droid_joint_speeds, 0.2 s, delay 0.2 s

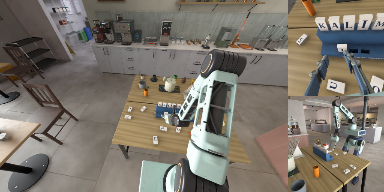R joints 13 49 6 137 -19 -44 -10, 490 17 104, 62 19 -76, 30 -95 1, 47. Torso joints 379. Base. Camera 1 146 821, 70 9 -71, 13 -99 0

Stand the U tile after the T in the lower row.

[-0.19, -0.12, -0.05, -0.16, -0.22, 0.68, -0.17, 0.66, 0.000, 0.000, 0.000, 0.00]
